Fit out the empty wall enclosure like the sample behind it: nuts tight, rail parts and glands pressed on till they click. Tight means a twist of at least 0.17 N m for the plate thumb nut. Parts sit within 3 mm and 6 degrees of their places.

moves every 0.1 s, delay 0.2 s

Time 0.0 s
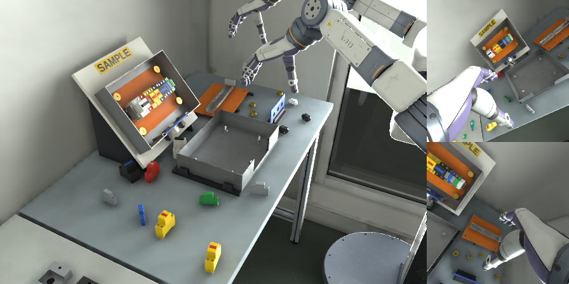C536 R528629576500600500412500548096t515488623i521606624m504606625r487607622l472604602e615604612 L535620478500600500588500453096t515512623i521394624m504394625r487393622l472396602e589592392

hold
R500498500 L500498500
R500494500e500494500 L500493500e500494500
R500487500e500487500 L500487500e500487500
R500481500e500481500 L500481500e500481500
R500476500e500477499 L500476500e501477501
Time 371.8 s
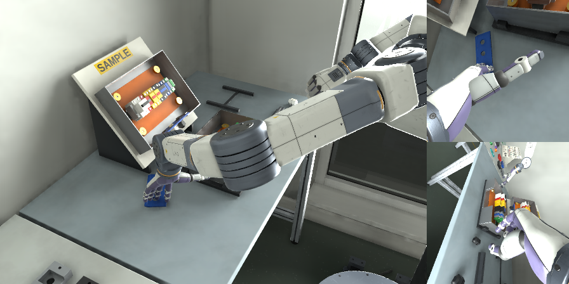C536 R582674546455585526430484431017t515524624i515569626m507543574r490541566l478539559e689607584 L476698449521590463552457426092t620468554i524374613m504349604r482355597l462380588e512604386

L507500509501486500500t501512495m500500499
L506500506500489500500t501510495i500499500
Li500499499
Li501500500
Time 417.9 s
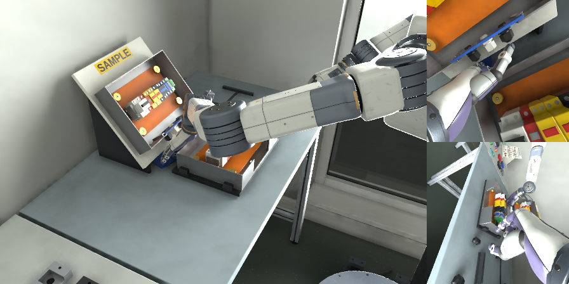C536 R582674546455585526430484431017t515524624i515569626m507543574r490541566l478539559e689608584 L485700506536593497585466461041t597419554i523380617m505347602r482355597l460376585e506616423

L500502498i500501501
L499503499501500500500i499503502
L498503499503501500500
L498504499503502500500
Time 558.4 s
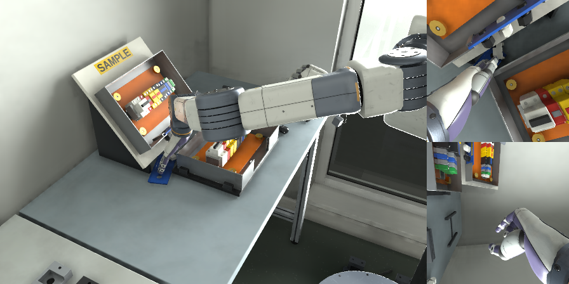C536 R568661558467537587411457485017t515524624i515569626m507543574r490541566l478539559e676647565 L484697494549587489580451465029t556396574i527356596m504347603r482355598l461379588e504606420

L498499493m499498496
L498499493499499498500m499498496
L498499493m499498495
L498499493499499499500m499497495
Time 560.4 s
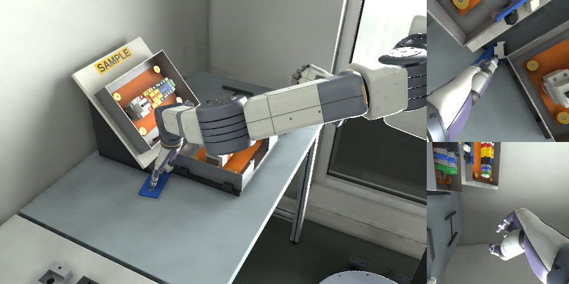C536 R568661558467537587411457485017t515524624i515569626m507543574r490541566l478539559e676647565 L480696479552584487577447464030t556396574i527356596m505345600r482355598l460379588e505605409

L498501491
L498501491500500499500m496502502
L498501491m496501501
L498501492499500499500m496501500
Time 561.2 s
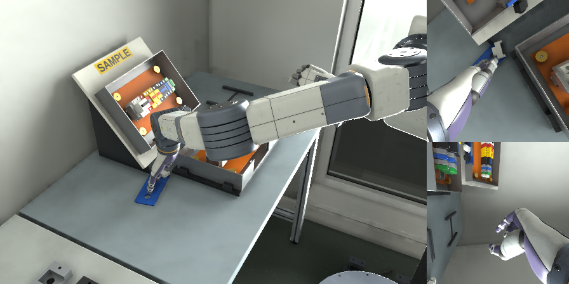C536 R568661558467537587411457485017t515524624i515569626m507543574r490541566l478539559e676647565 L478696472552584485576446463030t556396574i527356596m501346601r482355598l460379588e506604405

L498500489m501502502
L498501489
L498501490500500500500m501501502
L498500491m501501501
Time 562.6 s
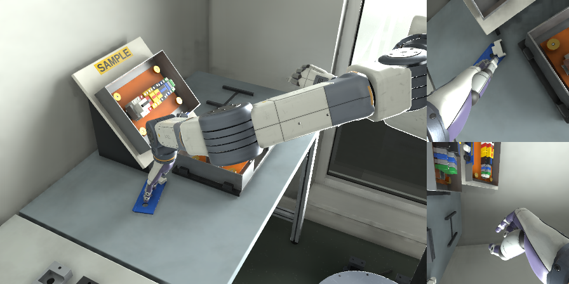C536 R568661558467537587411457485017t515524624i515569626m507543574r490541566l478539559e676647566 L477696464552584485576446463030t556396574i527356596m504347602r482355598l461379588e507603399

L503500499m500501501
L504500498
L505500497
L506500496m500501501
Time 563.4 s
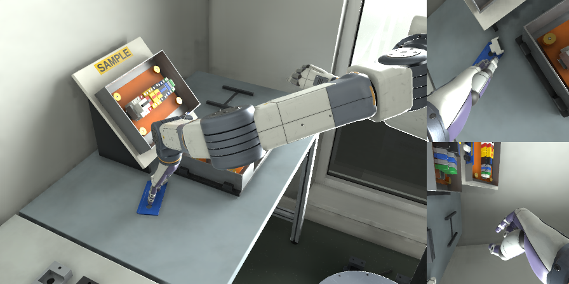C536 R568661558467537587411457485017t515524624i515569626m507543574r490541566l478539559e676647566 L480696462552584485576447463030t556396574i527356596m505346601r482355598l461379588e508602396

L510501493
L512501493m499501501
L512500493
L512500493m499501500
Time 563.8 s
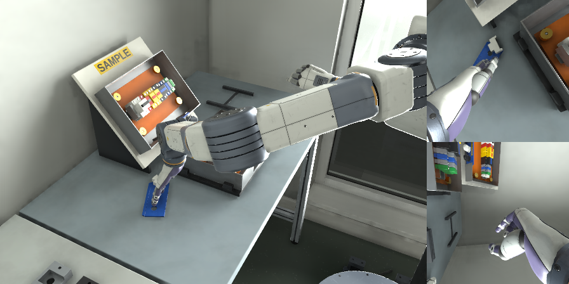C536 R568661558467537587411457485017t515524624i515569626m507543574r490541566l478539559e676647566 L484696460552584485576447463030t556396574i527356596m505346602r482355598l461379588e509601392

L512500493m500500499
L512500492m500501500
L512500493
L512500493m500502502
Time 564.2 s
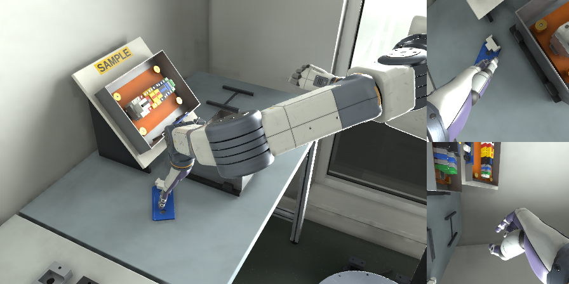C536 R568661558467537587411457485017t515524624i515569626m507543574r490541566l478539559e676647566 L489696457552584485576447463030t556396574i527356596m504346601r482355598l461379588e511600388

L512500493m500500501
L512500493
L511500493m500501501
L509500495
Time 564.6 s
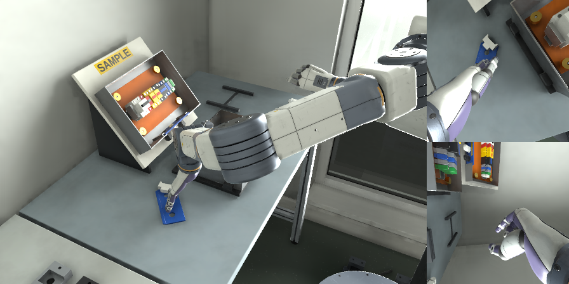C536 R568661558467537587411457485017t515524624i515569626m507543574r490541566l478539559e676647566 L493696454552584485576447463029t556396574i527356596m504347602r482355598l461379588e512600385

L507501496
L505501497m500501501
L505500497l500501501
L505500497m500502502l499498497
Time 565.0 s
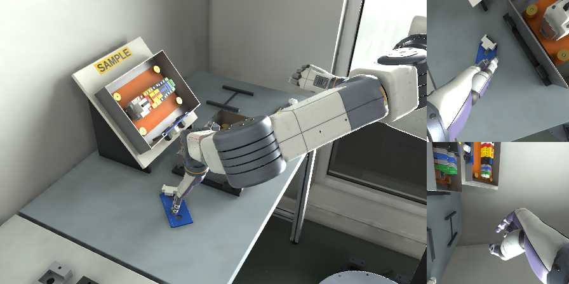C536 R568661558467537587411457485017t515524624i515569626m507543574r490541566l478539559e676647566 L497696452552584485576447463029t556396574i527356596m504347602r482355598l461379588e513599382

L505500497
hold
L501500499m500501502
Lm500501502
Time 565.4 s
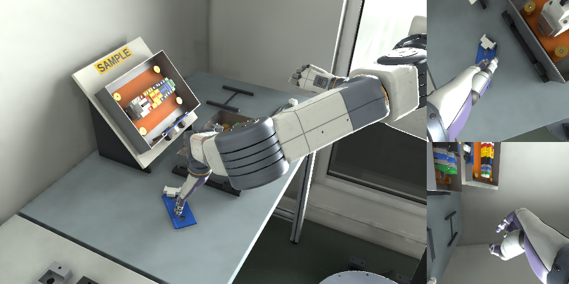C536 R568661558467537587411457485017t515524624i515569626m507543574r490541566l478539559e676647566 L499696450552584485576447463029t556396574i527356596m504348603r482355598l460380589e514599380

Lm500500501
Lm500499499
L500497500
L500493500
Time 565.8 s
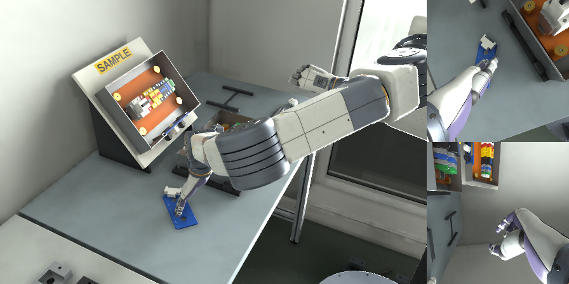C536 R568661558467537587411457485017t515524624i515569626m507543574r490541566l478539559e676647566 L499696450552584485576447463029t556396574i527356596m505348603r482355598l460379588e514599380

L500489500
L499486501501499500500
L492486504505497502500l500498497
L484487508509494504500
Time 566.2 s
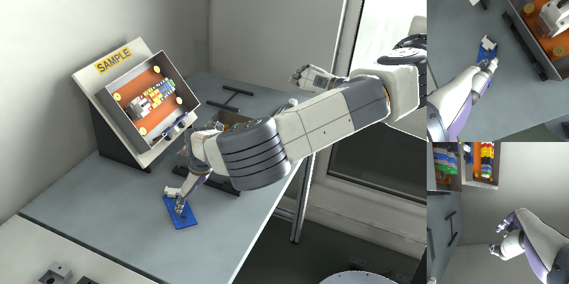C536 R568661558467537587411457485017t515524624i515569626m507543574r490541566l478539559e676647566 L499694450552584485576447463029t556396574i527356596m505347602r482355598l460379588e515598379

L479491510512492505500
L478494510513491505500
L479497509513491506500
L479497510514491507500
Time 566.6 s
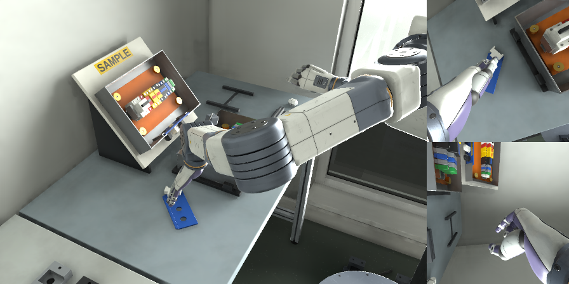C536 R568661558467537587411457485017t515524624i515569626m507543574r490541566l478539559e676647566 L494688454548588499581455464029t556396574i527356596m505347602r482355598l461380588e516596376

L479498511514490508500
L479498510513490508500e500497499
L479498510513491508500e500498500
R500500500 L479498511513491508500
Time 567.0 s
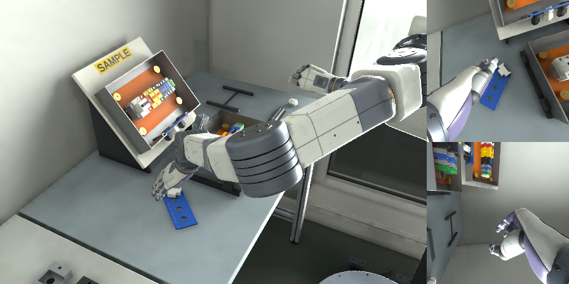C536 R568661558467537587411457485017t515524624i515569626m507543574r490541566l478539559e676647566 L484687459538590523590470468029t556396574i527356596m505347602r482355598l461380588e518597374

L481500510513490508500
L480499511513490509500
L480498511512491509500
L482498511511492508500
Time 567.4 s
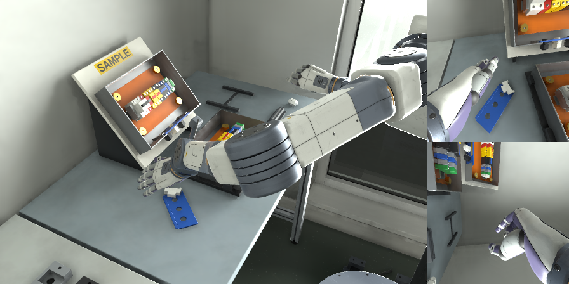C536 R568661558467537587411457485017t515524624i515569626m507543574r490541566l478539559e676647565 L475686464524587543596486476029t556396574i527356596m505347602r482355598l461380588e518597374

L488499507508494505500
hold
hold
hold
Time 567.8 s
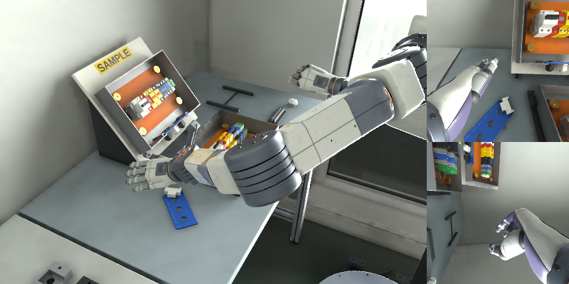C536 R568661558467537587411457485017t515524624i515569626m507543574r490541566l478539559e676647565 L467686469509581558599499486029t556396574i527356596m505347602r482355598l461380588e518603375

Li500500501
Lt510507504i498505506m499507507r501501501
Lt522531520i494515515m499543523r502525518l500505505
Lt514561538i490529522m500590509r504570519l505540517
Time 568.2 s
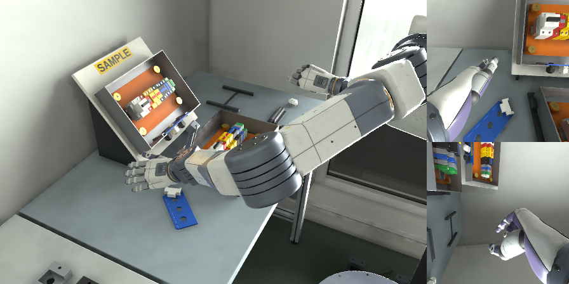C536 R568661558467537587411457485017t515524624i515569626m507543574r490541566l478539559e676647565 L467686469508581559599500486030t558398575i526357598m504349604r482355598l461380588e518603375

Lt480583545i491529519m502593469r506596484l515573499
Lt443584529i495518510m502558452r506571449l516568468
Lt446556511i498511505l505536458
Lt471522500l506507472
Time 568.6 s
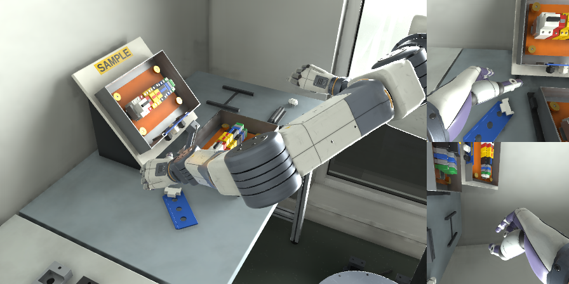C536 R568661558467537587411457485017t515524624i515569626m507543574r490541566l478539559e676647565 L467686469508581559599499486037t561470620i516387621m505449598r488447602l473442599e518603375

Lt493511497m501500494r500500494l504500490
L500501501t495496500i500506502r500500498l502500496
L502506505t495487500i500512502m500500498l501500498
L505512508i500512501
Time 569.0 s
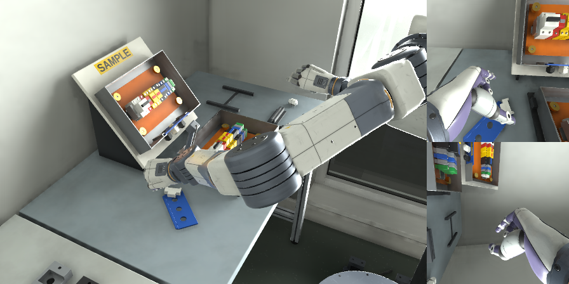C536 R568661558467537587411457485017t515524624i515569626m507543574r490541566l478539559e676647565 L467686469508581559599500486068t519509624i515396624m506456575r490460566l479461561e518603375

L506519510t499498500i500504501
L505521510t500487500i500515501m500500498r500500498l500500498
L503514506t500496500i500503500m500500499r500500499l501500500
Lt501484499i501513500m500500498r500500499l500500499
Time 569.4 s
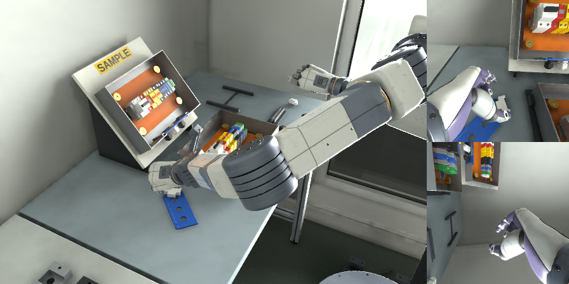C536 R568661558467537587411457485017t515524624i515569626m507543574r490541566l478539559e676647565 L469693473509581559599500486048t515496625i515409627m506457574r490460566l479461559e517608379

Lt500505500i500496499m500500501r500500501l500500501
Lt500507500
L500500500
L500502500t500506499i500496499
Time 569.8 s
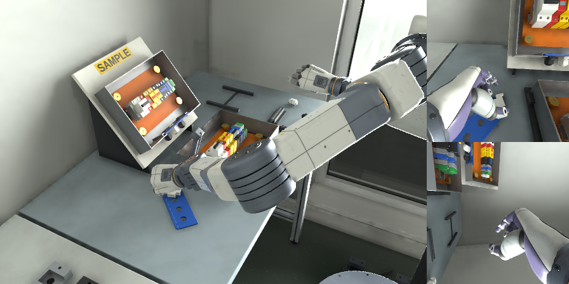C536 R568661558467537587411457485017t515524624i515569626m507543574r490541566l478539559e676647565 L470694473508581559599500486039t515490625i515415626m506457573r490460565l479461559e517609379

L500512501500502501500
L500520502499503501500
L500516501
L499506500
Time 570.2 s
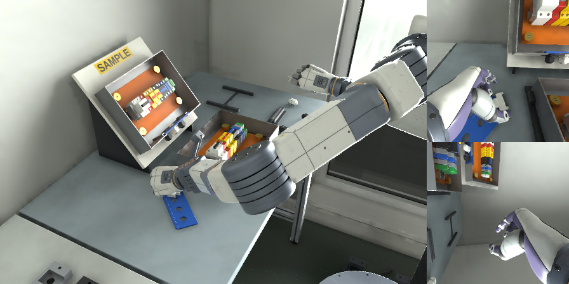C536 R568661558467537587411457485017t515524624i515569626m507543574r490541566l478539559e676647565 L470697474509581558599500485050t515497624i515409625m506457574r490460566l479461560e517611380

hold
hold
L501506501
L502512502500501500500
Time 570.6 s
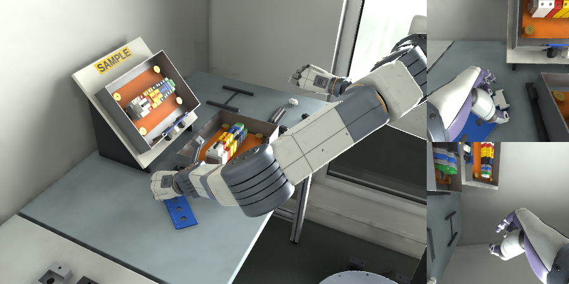C536 R568661558467537587411457485017t515524624i515569626m507543574r490541566l478539559e676647565 L469700474509581558599500484050t515498624i515409625m506457574r490460566l479461560e517614381

L502513501
L500509500
hold
hold
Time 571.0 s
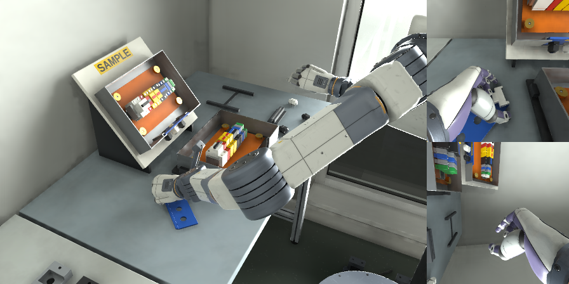C536 R568661558467537587411457485017t515524624i515569626m507543574r490541566l478539559e676647565 L470704474510581558599500483050t515498624i515409625m506457574r490460566l479461560e518617382

hold
Lt500486500i500514500
hold
Lt500487500i500513500
Lt500491500i500505500
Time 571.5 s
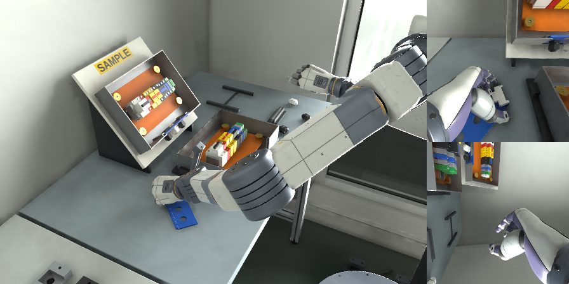C536 R568661558467537587411457485017t515524624i515569626m507543574r490541566l478539559e676647565 L470705474510581558599500483045t515495624i515413625m506457574r490460566l479461560e518617382

Lt500498500i500504500
Lt500497499i501507499m500500499l500500499
L500501500t500490499i501514498m500500497r500500497l501500497
Lt501482497i502519496
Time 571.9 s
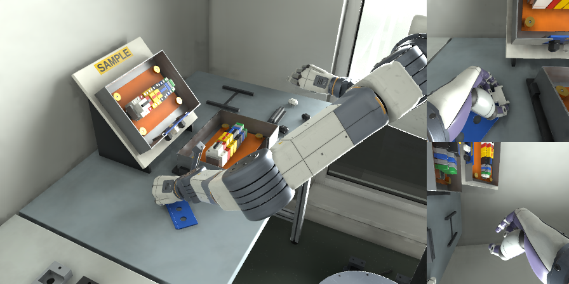C536 R568661558467537587411457485017t515524624i515569626m507543574r490541566l478539559e676647565 L470705474510581558599500483029t515484624i515423625m506457574r490460566l479461560e518617382

L500497501498501500500t501481497m500500497r500500497l501499497
L499491501494504501500t501478496i502520496m500500497r500500497l501500498e490481505
L498487501490507502500m500500497l500500498
L498488501486509503500m500500497r500500497l500500498
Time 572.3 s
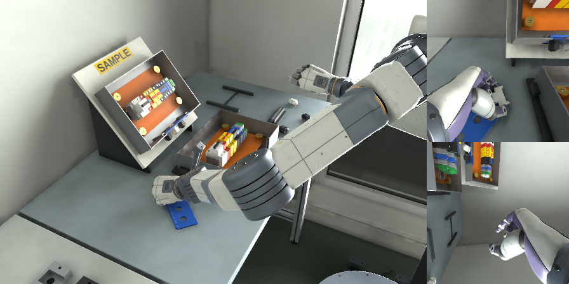C536 R568661558467537587411457485017t515524624i515569626m507543574r490541566l478539559e676647565 L470704474510582556598500482027t515483624i515426625m506456570r490460562l479460556e516614383

L498491500485510504500
L497492499485511505500t502479496m500500497r500499497l500499498
L496494498485511505500
L495495499484510506500m500500497l500499498
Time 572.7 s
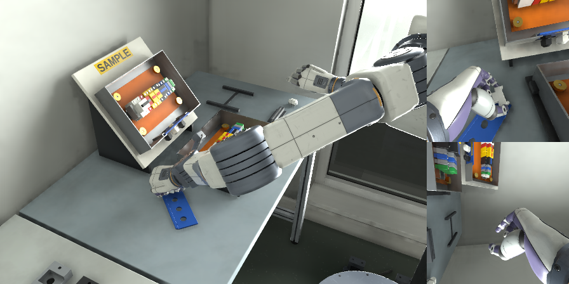C536 R568661558467537587411457485017t515524624i515569626m507543574r490541566l478539559e676647565 L469700474512591540596500471027t515483624i515426625m506456567r490460559l479460554e512606387

L495496499485510507500m500499498r500499499
L495497498485511507500
L495498497486511507500
L495498497486510508500t501480496m500499499r499499499l500499499
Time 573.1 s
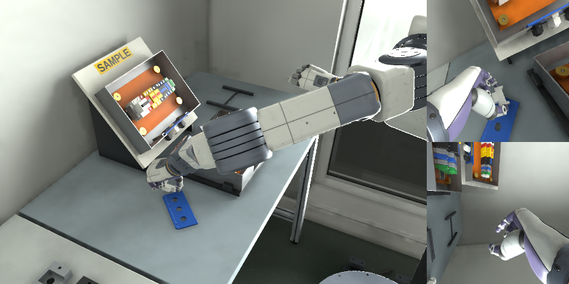C536 R568661558467537587411457485017t515524624i515569626m507543574r490541566l478539559e676647565 L467698472507599515589501455027t515483624i515426625m506456564r490459557l478459552e508599393

L495499497486510509500
L495499498487510509500
L496500497488510509500
L496500497487510510500
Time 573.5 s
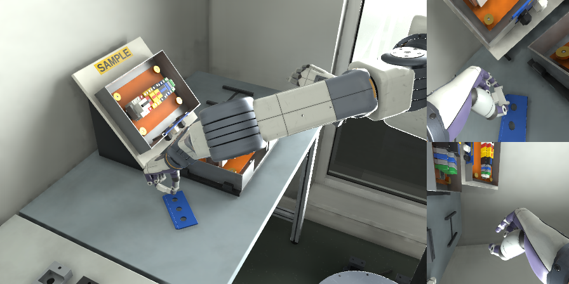C536 R568661558467537587411457485017t515524624i515569626m507543574r490541566l478539559e676647565 L465697470497600496582500443028t515483624i515426625m506455563r490458556l478458551e507598396

L496500496488510511500
L496501497488511511500
L496502496489511511500
L496501497489510512500
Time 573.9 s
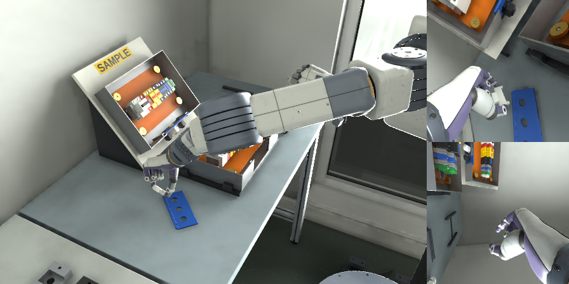C536 R568661558467537587411457485017t515524624i515569626m507543574r490541566l478539559e676647565 L462697468481596480573500431028t515483624i515426625m506455563r490458556l478458551e506598399

L497502495490510512500
L497503495490510513500
L496503495491510513500e503513496
L496503496492511513500
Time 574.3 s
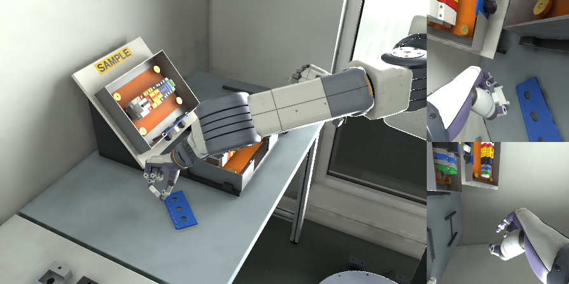C536 R568661558467537587411457485017t515524624i515569626m507543574r490541566l478539559e676647565 L460697466461587470561500421028t515483624i515426625m506455563r490458556l478458551e506599401

L496503495492511514500
L497503496492510514500
L498505496493509513500
L499509496495508511500
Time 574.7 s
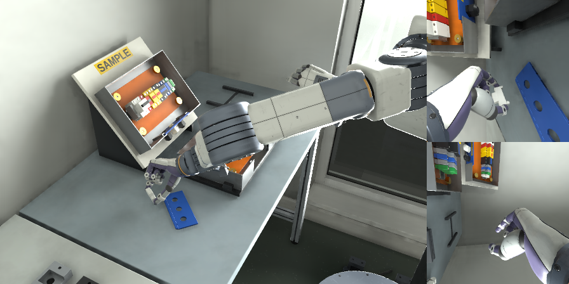C536 R568661558467537587411457485017t515524624i515569626m507543574r490541566l478539559e676647565 L457698464438571468546500411028t515483624i515426625m506455563r490458556l478458551e507604400

L499508497497506508500
L499504499498503504500
hold
L500500500500500500500
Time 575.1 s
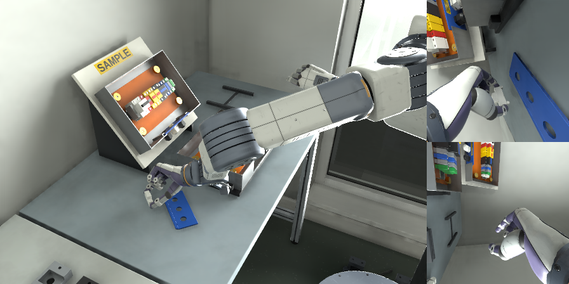C536 R568661558467537587411457485017t515524624i515569626m507543574r490541566l478539559e676647565 L456700463425559470537500407028t515483624i515426625m506455563r490458556l478458551e507608401

L500500500
L500501500
L500504500
L500506500
L500506500499501500500
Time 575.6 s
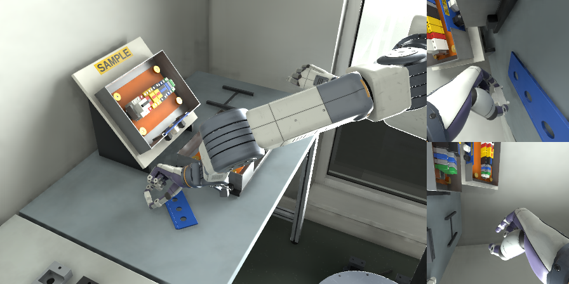C536 R568661558467537587411457485017t515524624i515569626m507543574r490541566l478539559e676647565 L456701463425559470537500407028t515483624i515426625m506455563r490458556l478458551e507608401

L500506500499501499500
L500506500
L500506500
L500504500
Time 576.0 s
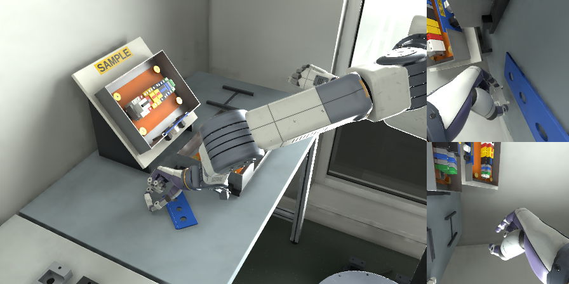C536 R568661558467537587411457485017t515524624i515569626m507543574r490541566l478539559e676647565 L456703463425559470536499407028t515483624i515426625m506455563r490458556l478458551e507609402

L500500500
hold
hold
hold
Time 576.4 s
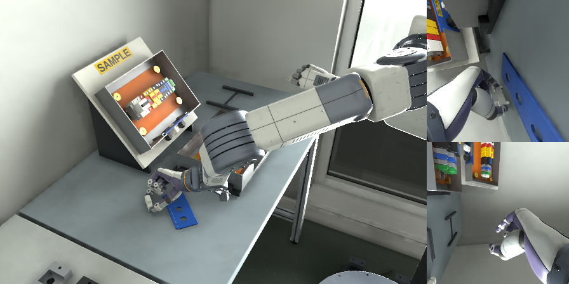C536 R568661558467537587411457485017t515524624i515569626m507543574r490541566l478539559e676647565 L456704463425559470536499407028t515483624i514426625m506455563r490458556l478458551e507610402

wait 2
Lt501482497i503518496r500499500
Lt500492499i501508499
Lt500501500i500499500r500501500
Lt500503500i499497500r500501500
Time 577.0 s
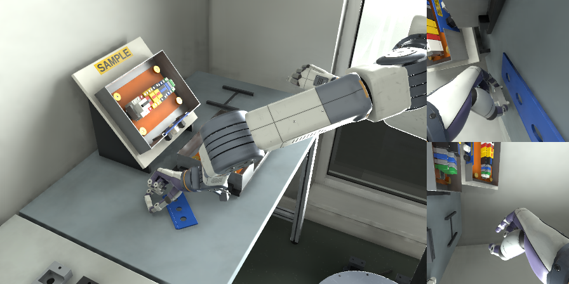C536 R568661558467537587411457485017t515524624i515569626m507543574r490541566l478539559e676647565 L456704463425559470536499407028t515483624i515426625m506455563r490457556l478458551e507610402

Lt500504500i500496500
Lt500509500i500490500m500501504r500501502l500501501
Lt500506500m500501506r500501506l501502505
Li500495500m500500506r500501506l500501504
Lm500500506l500500504
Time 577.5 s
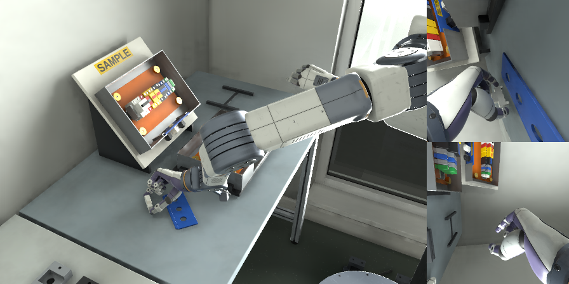C536 R568661558467537587411457485017t515524624i515569626m507543574r490541566l478539559e676647565 L456704462425559470536499407039t514491625i514417626m506455565r490459557l478459551e507610402

Lm500501505r500500502l501501504
Lm500501504r500500502
L500488500r500500502l501501503
L500471500r500500502
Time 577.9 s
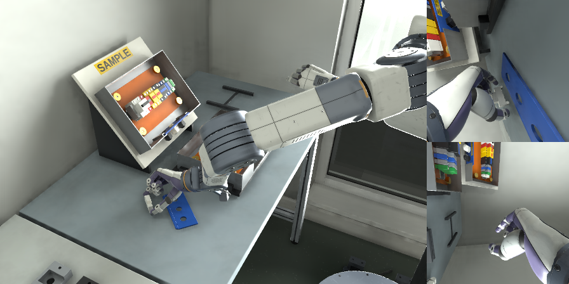C536 R568661558467537587411457485017t515524624i515569626m507543574r490541566l478539559e676647565 L456704462425559470536499407042t515492624i514414626m506456573r490460563l479461558e507610402

L500460500r500500502l500500501
L500457500
L500458500e503478482
L499459500e503479485
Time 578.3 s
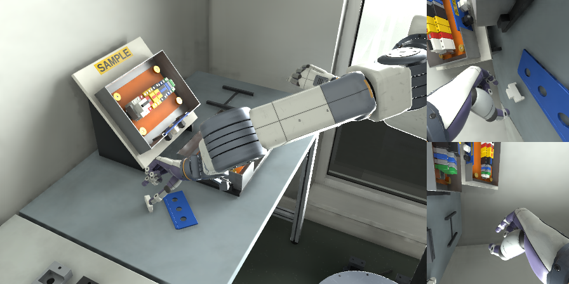C536 R568661558467537587411457485017t515524624i515569626m507543574r490541566l478539559e676647565 L456690463425559470536499407042t515492624i514414626m506456574r490460566l479461560e508602395

L499471500e503485488
L500488500e502495494
hold
hold
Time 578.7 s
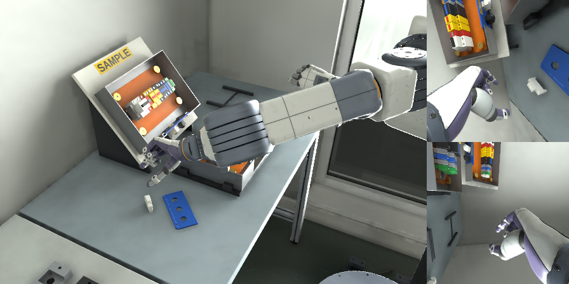C536 R568661558467537587411457485017t515524624i515569626m507543574r490541566l478539559e676647565 L456678463425559470536499407042t515492624i514414626m506456574r490460566l479461560e509596390

hold
hold
R500501500 L500501500
R500507500e500507500 L500507500e500507500
R500515500e500516500 L500515500e500515500
